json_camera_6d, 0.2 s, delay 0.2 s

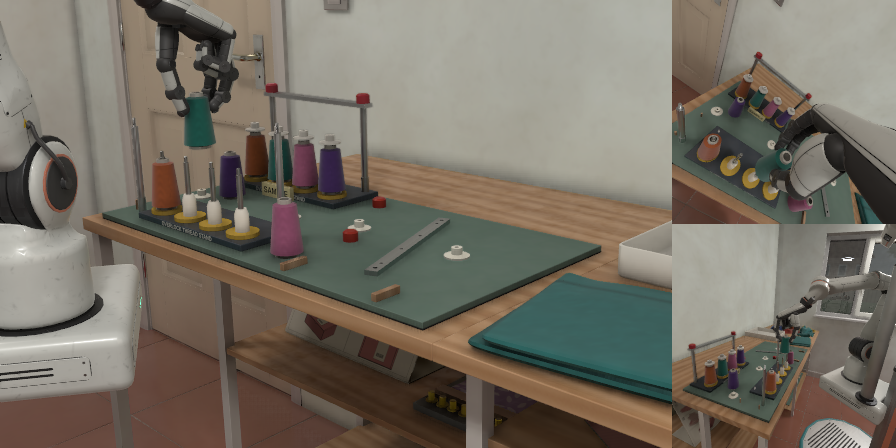R -235 -206 1529, 4 96 27, 72 -22 66, 32, tips 22 38 176, 34 91 178, 9 92 178, -15 60 79, -31 59 72. Base. Camera 466, -3 -96 -28
{"arm": {"position": [-0.235, -0.206, 1.529], "rotation": [-0.693, -0.167, 0.702, 0.720, -0.218, 0.659], "gripper": 0.032, "thumb": [0.022, 0.038, 0.176], "index": [0.034, 0.091, 0.178], "middle": [0.009, 0.092, 0.178], "ring": [-0.015, 0.060, 0.079], "little": [-0.031, 0.059, 0.072]}, "base": [0.000, 0.000, 0.000]}

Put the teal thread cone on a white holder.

{"arm": {"position": [-0.270, -0.209, 1.581], "rotation": [-0.693, -0.177, 0.699, 0.720, -0.218, 0.659], "gripper": 0.017, "thumb": [0.022, 0.052, 0.172], "index": [0.033, 0.084, 0.176], "middle": [0.009, 0.085, 0.175], "ring": [-0.015, 0.061, 0.079], "little": [-0.030, 0.059, 0.072]}, "base": [0.000, 0.000, 0.000]}
